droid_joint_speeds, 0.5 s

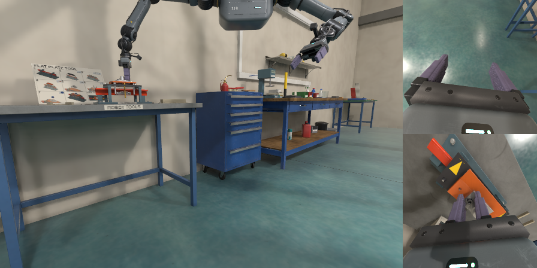R joints 13 103 -93 79 -11 24 162, 63 -761 1023, 0 0 -100, 98 22 0, 24. L joints 17 57 -53 104 -18 -8 -141, 478 187 1028, 53 -58 -62, -80 -59 -12, 94. Torso joints 656. Base. Camera 1380 -194 869, -99 -6 -16, -6 100 -1

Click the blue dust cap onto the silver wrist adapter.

[-0.21, 0.17, 0.14, 0.20, -0.06, 0.04, -0.21, 0.43, 0.00, 0.00, 0.00, 0.00, 0.00, 0.00, 0.00, 0.00, -0.001, 0.000, 0.000, 0.000]
